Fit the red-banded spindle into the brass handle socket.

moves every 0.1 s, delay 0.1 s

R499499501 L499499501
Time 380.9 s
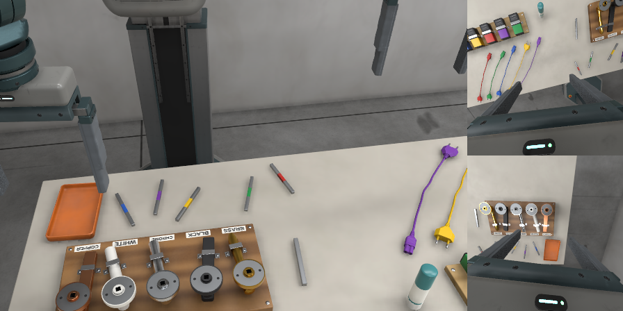C540 R434604356500600500400500495128e371548413 L573589413500600500400500495128e592502494

hold
L500500502
L502502503499499501500
L505506504499498502500
R499499502 L508509505498496503500e506508504
L511513506498495504500e508510506
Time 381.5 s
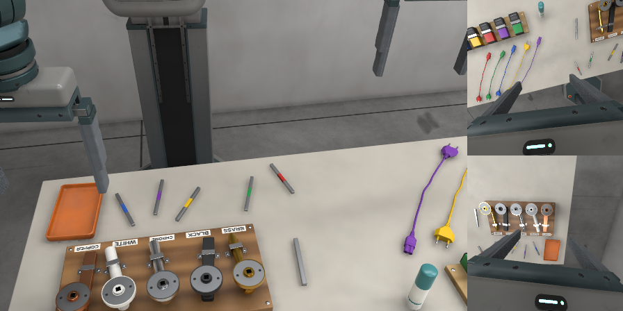C540 R434604356500600500400500495128e371548413 L574591413498600499400498494128e594504495

L513517507498494505500e510513509
L514522508498493506500e513518511
L516526510497492507500e515522513
L516530511497492509500e516524516
L516535512496491510500e517528518
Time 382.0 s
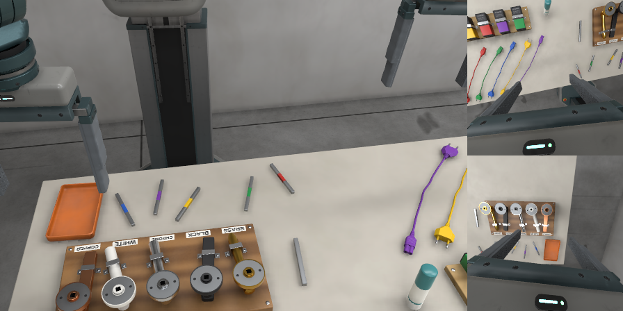C540 R434604356500600500400500496128e371548413 L579598415492600496401491486128e598509500

L516540514496490510500e518532519
L514545515496489511500e518536521
L511550516496489511500e518541521
L508555517496488512500e517545521
L503558517496488513500e516549522
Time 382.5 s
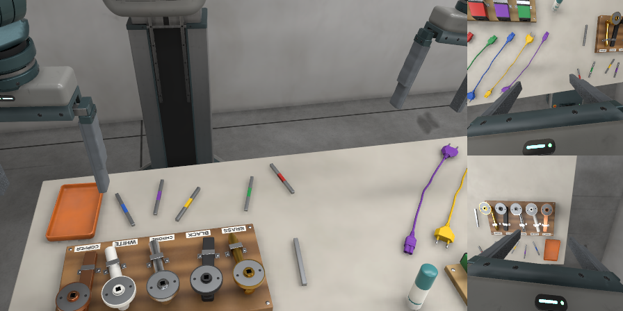C540 R434604356500600500400500496128e371548413 L586617421477596488407474473128e607526511

L498560519497487514500e514552522
L492558520499487514500e512556522
L487551520501488514500e509555519
L483540518503490512500e506551514
L480529515505493511500e504548509
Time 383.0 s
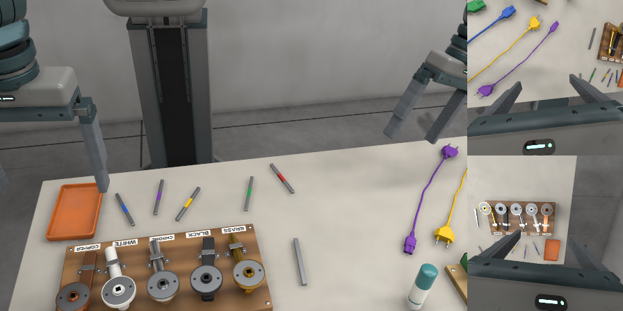C540 R434604356500600500400500496128e371548413 L584640428461590480420456458128e611545520

L477521512507495510500e502548507
Re505502499 L474516510507496510500e500547503
L471514508508497510500e499546499
L468512505508499510500e497547494
L463511501508500510500e495548487
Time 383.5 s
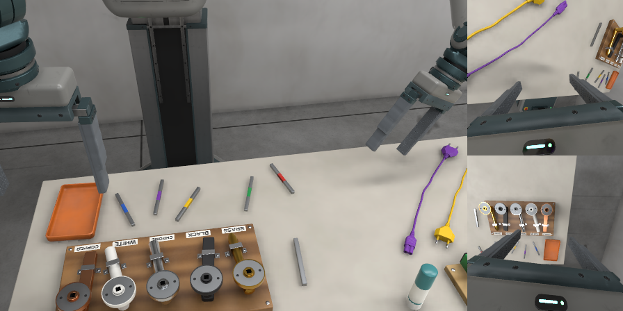C540 R434604356500600500400500496128e371548413 L576648431451586484430450449128e611558522

L458511499508502510500e494545483
L457509496508503509500e492543478
L456506495508504508500e491538474
L456503493508505507500e489536469
L453502492508506506500e488533466
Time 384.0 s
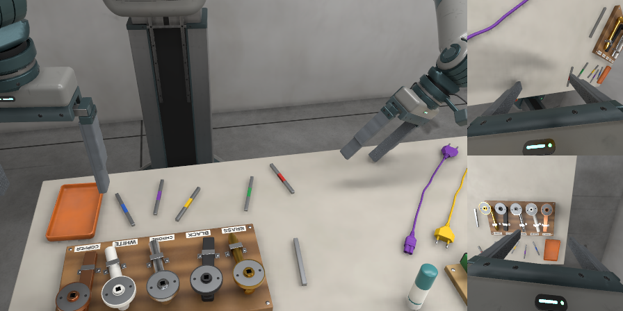C540 R434604356500600500400500495128e371548413 L560652430440580496435448444128e609576514

L450501490507507506500e486532463
L451499490507508505500e486525462
L455497492507508504500e485520461
L460495495508508502500e485514461
L467494499509508500500e485510462
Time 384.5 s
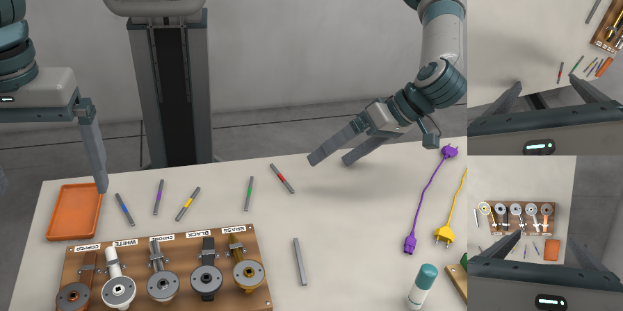C540 R434604356500600500400500496128e370548413 L544652426437577511432451445128e605584501

R500498502 L473493501510508497500e486505463
L478493503510508494500e486502463
L482492503510508492500e486498463
L485491503510508491500e485496463
L488491503509508490500e485494464
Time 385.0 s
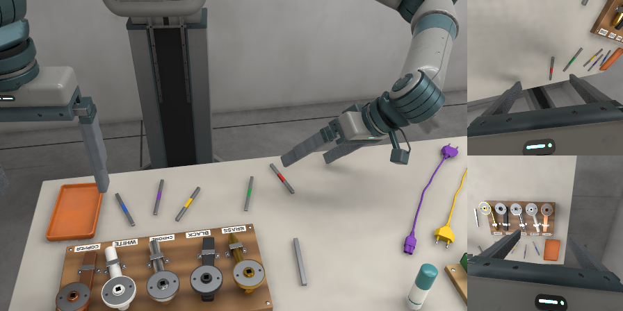C540 R434604356500600500400500495128e371548413 L532650426443577530423463447128e599586484

L492490502508507489500e486492467
L494490501507506489500e486491468
L496489501507506489500e487489471
L497489500506505490500e486490471
L499489500505505490500e488489475
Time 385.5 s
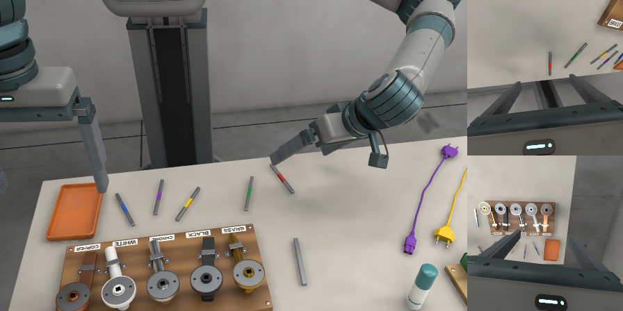C540 R434604356500600500400500496128e371548413 L530647427458580543415481452128e594582473

L500489500504504490500e489490478
L501490499503504491500e489490479
R500499502 L501490499503503492500e490491482
L501491499502502493500e491492484
L501493500502502494500e493494488
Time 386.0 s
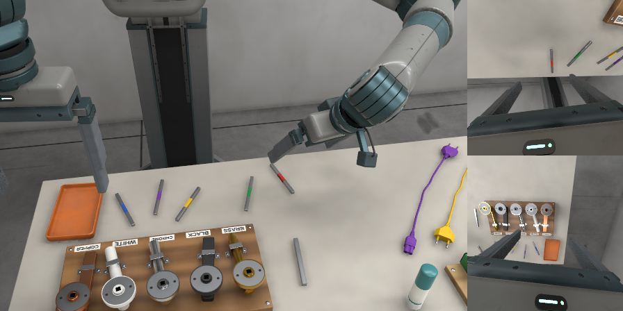C540 R434604356500600500400500496128e371548413 L530643426470581550411494456128e591577466

L501494500
L500496501501501497500
L500497501
L499498501
hold
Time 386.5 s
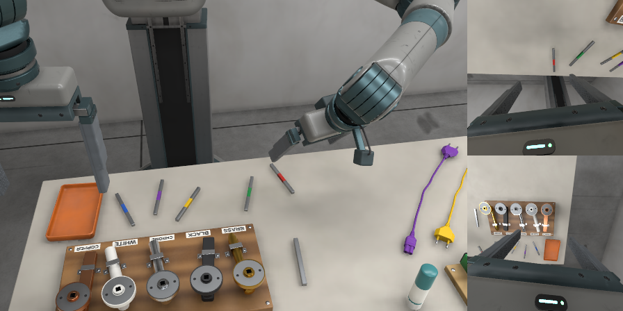C540 R434604356500600500400500496128e371548413 L530642426475582552410499457128e590576464

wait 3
L498498502
hold
hold
L499498501
hold
hold
L495505498500500500460
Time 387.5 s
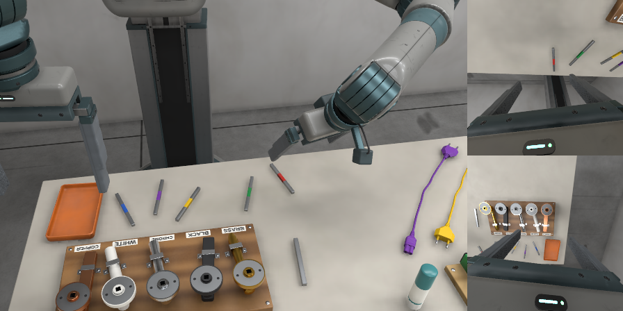C540 R434604356500600500400500496128e371548413 L530641426475582552410500457128e590576464

L490512495500500500460
L484522491500500499460
L481530489500500499460
L482534489500501499460
L486534492499500500472
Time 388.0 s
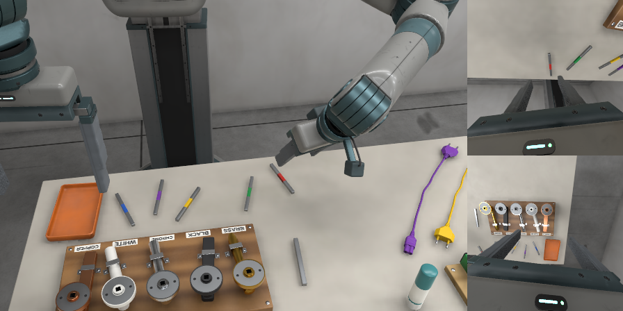C540 R434604356500600500400500496128e371548413 L526648423475582552410500457042e585581459

L491530495499500500500
L495524498
L497518500
L498512500
hold
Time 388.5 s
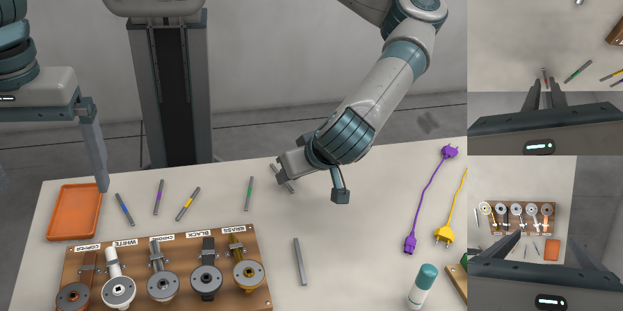C540 R434604356500600500400500495128e371548413 L523659421475582552410500457024e582586457

L499503501
hold
hold
hold
L499499501500500500476
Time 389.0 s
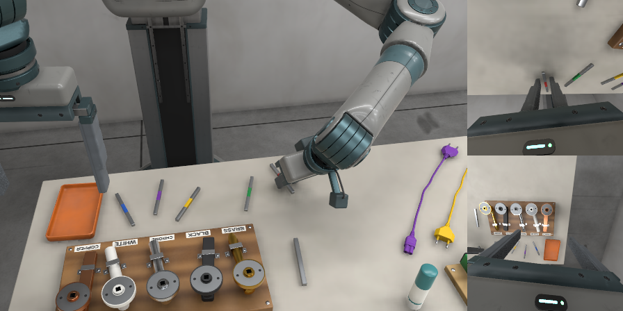C540 R434604356500600500400500496128e371548413 L523661421476582552410500457024e582586457

hold
hold
hold
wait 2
L499493500499500499500
L499486500497500498500e503490499
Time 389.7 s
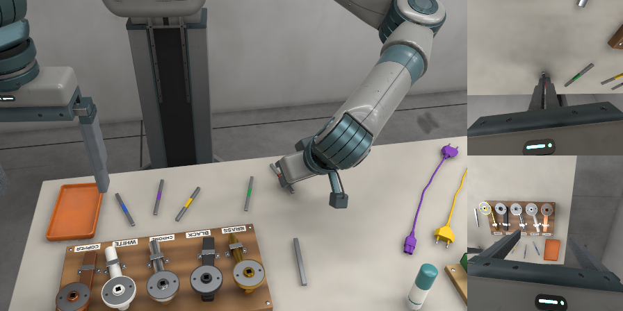C540 R434604356500600500400500496128e371548413 L523661421475582552410500457005e582586457

L498475497491501496500
L496467494484502495500
L494460489480502493500
L493457484478502493500
L491456478478502493500
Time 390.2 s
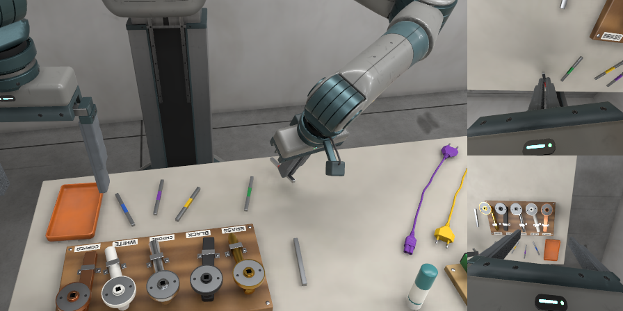C540 R434604356500600500400500496128e371548413 L522649417484592534409499459005e587578459

L489457472478502493500
L487459467478502492500
L485461463477502492500
L484464459477502492500e486482481
L483467456477502492500e485481480
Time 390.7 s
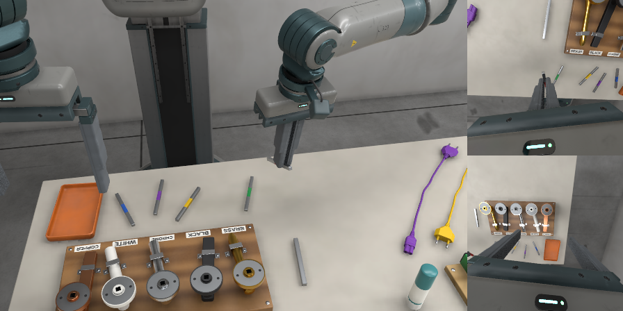C540 R434604356500600500400500496128e371548413 L518634405494599508407497462005e586571457

L482470453477502492500e483485479
L482473451477502492500e480490478
L481476450477502492500e480493479
L482479450476502492500e478495479
L482484451476502492500e479499481
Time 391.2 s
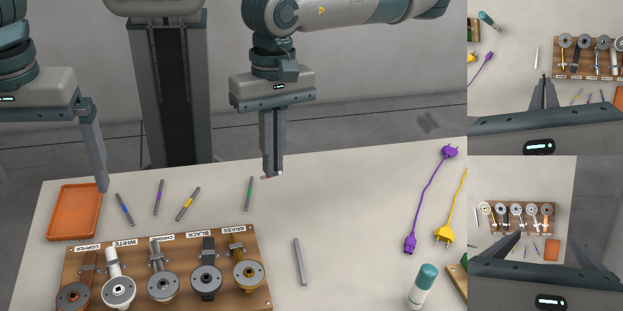C540 R434604356500600500400500496128e371548413 L511623384507596474406497466005e578564447

L482487452476502492500e479501482
L484491455476502492500
R499499501 L485494458476502492500
L486498462477502492500
L488500465477503492500
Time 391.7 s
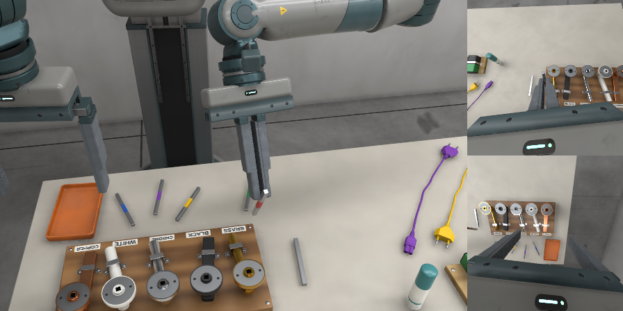C540 R434604356500600500400500496128e371548413 L506620367515584448405498469005e572565442

L490503470477503492500
L491505475477502492500
L492508480480502493500e488519495
L493509485484502495500
L496510490490501497500
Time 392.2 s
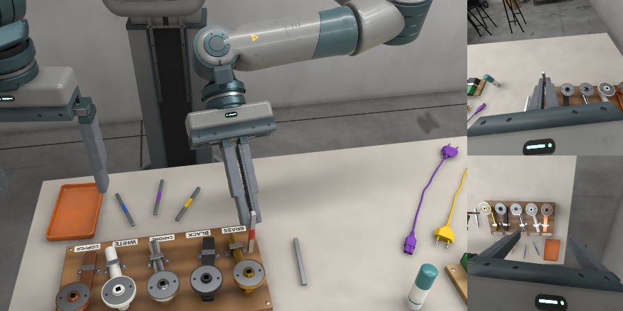C540 R434604356500600500400500496128e371548413 L502622355522563425404500472005e566572438

L497510494
L498508498
L499506500
hold
hold
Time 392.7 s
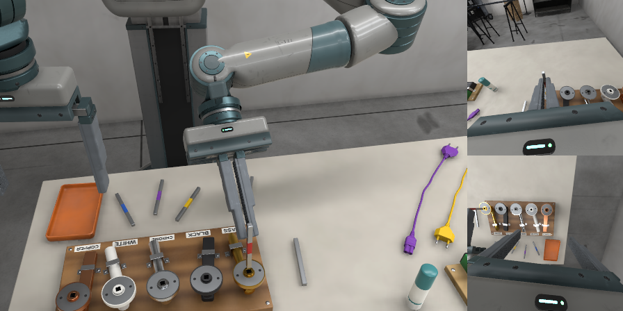C540 R434604356500600500400500496128e371548413 L502626353522558421404500473005e564576438

hold
L499499501
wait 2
L499500500
L500502500499501499500
L500504501
L500505501
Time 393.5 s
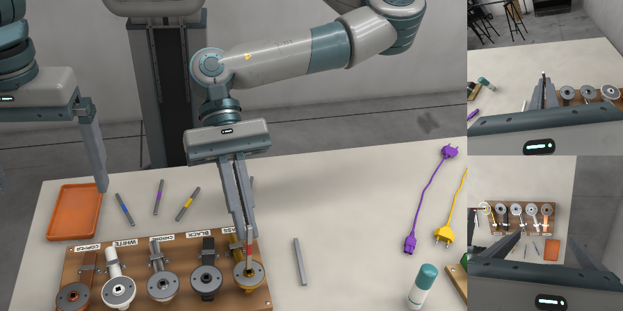C540 R434604356500600500400500496128e371548413 L502626352522557421404500473005e564577438

L500505501
L500505501
L499505501
L499505501
L499506501
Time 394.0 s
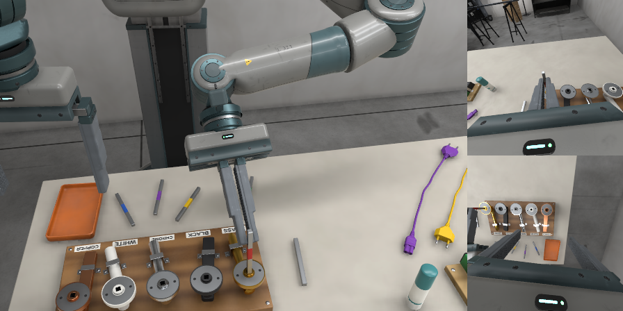C540 R434604356500600500400500496128e371548413 L502628352522557421404500473005e564578438

L499505501
L500505501
L500505501
L500506501
L499506501e498502499
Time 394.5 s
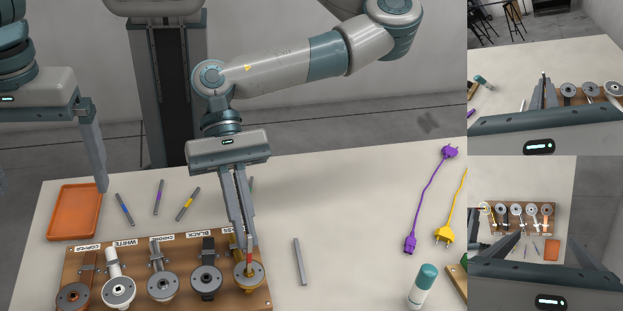C540 R434604356500600500400500496128e371548413 L502631352522557421404500473005e564580439

L499506501e498502499
L499506501e497503499
L500506501e498504500
L500506501e498504500
L500505501
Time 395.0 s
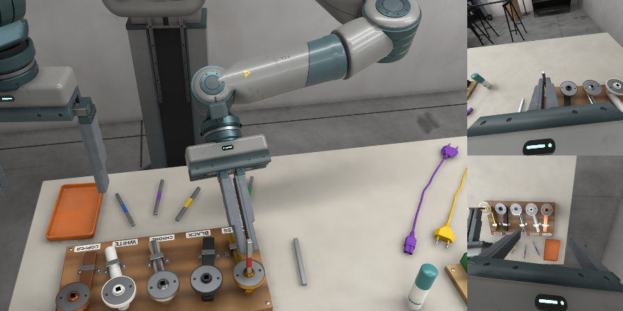C540 R434604356500600500400500496128e371548413 L502634352522557421404500473005e564581439

hold
hold
hold
L500499500500500500500
hold
hold
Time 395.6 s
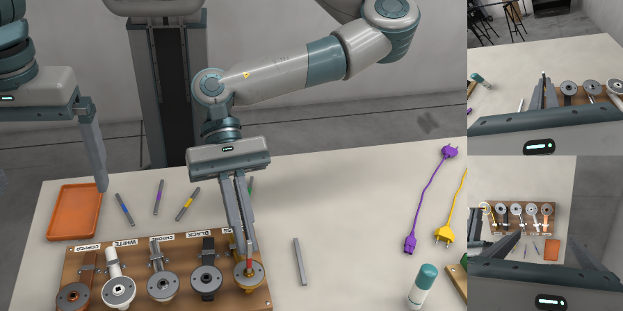C540 R434604356500600500400500496128e371548413 L502634352522556420404500473005e564581439

hold
L499499501
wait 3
L499499501500500500539
hold
hold
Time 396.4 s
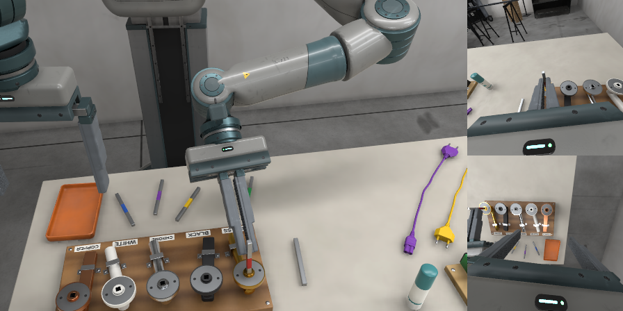C540 R434604356500600500400500496128e371548413 L502634352522556420404500473029e563581439

hold
L500498502
L499495506
L497490513501500500500
L494477524
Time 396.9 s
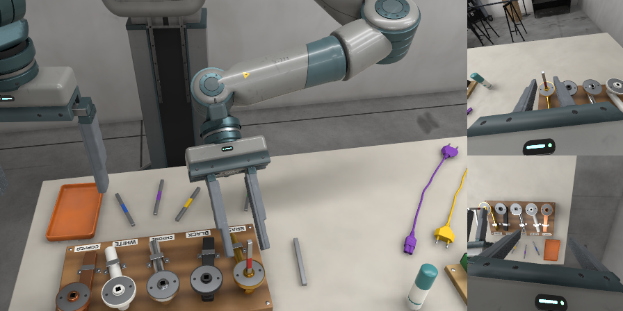C540 R434604356500600500400500496128e371548413 L502634353522556421404500473044e564581439

L491463534e505485499
L489454541500500500500e503480497
L489452542e502479496
L491460535e498483495
L493471525
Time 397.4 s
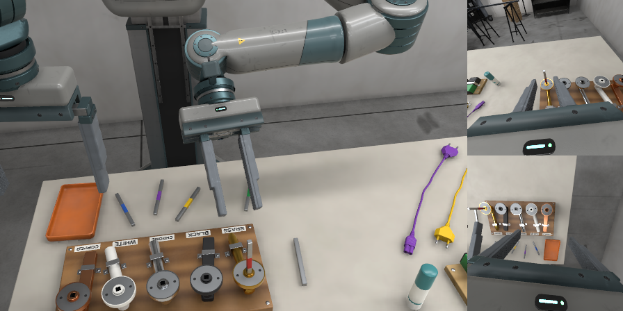C540 R434604356500600500400500496128e371548413 L498621365522557421404500474044e566575439

L496484515
hold
hold
hold
hold
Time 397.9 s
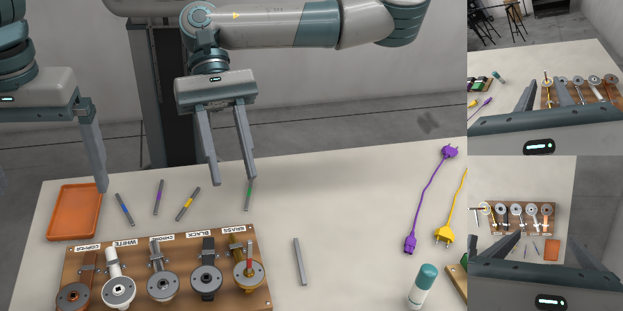C540 R434604356500600500400500495128e371548413 L497614371522557421404500473044e565572438

hold
hold
hold
hold
hold
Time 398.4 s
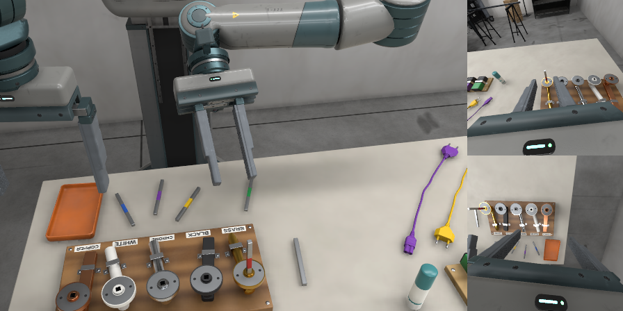C540 R434604356500600500400500495128e371548413 L497614371522557421404500473044e565572438

hold
hold
hold
hold
hold
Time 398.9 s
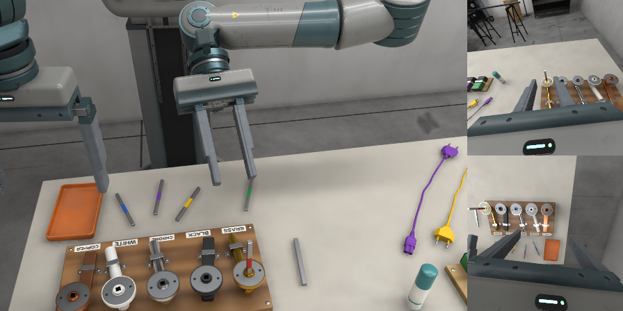C540 R434604356500600500400500495128e371548413 L497614371522557421404500473044e565572438

done
